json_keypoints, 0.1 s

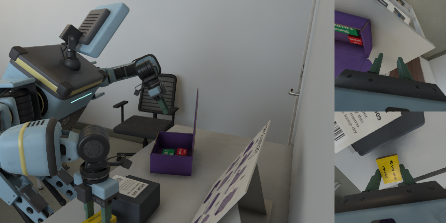R 462 -467 46, 1 0 -100, 91 -42 1, 50. L 492 198 146, 46 5 -88, -10 100 0, 40. Base. Camera 733 -1002 510, -18 94 -29, 98 20 4
{"right": {"points": [461.5, -466.5, 165.8, 430.3, -451.8, 45.6, 494.2, -481.4, 46.0]}, "left": {"points": [436.3, 191.7, 251.8, 489.0, 227.3, 145.7, 494.8, 167.9, 145.5]}, "base": [0.0, 0.0, 0.000]}

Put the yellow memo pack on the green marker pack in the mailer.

{"right": {"points": [459.7, -451.9, 218.2, 430.3, -438.3, 97.9, 491.2, -465.6, 98.4]}, "left": {"points": [435.9, 192.0, 251.8, 488.6, 227.6, 145.7, 494.5, 168.1, 145.5]}}
